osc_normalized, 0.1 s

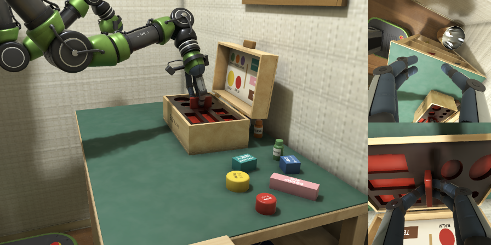R 650 -140 106, 19 3 -98, 1 100 3, 5, tips 0 -13 146, 12 10 146, -12 9 145. L 458 281 193, 0 0 -100, 96 29 0, 45, tips 0 32 145, 12 -31 146, -12 -31 146. Base. Camera 263 -1071 397, 32 88 -34, 94 -34 0

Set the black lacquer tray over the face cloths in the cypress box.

[-0.007, 0.035, 0.000, 0.000, 0.000, 0.000, 1.00, 0.000, 0.000, 0.000, 0.000, 0.000, 0.000, 0.000, 0.000, 0.000, 0.000, 0.000, 0.000, 0.000, 0.000, 0.000, 0.28, 0.000, 0.000, 0.000, 0.000, 0.000, 0.000, 0.000, 0.000, 0.000, 0.000, 0.000, 0.000]
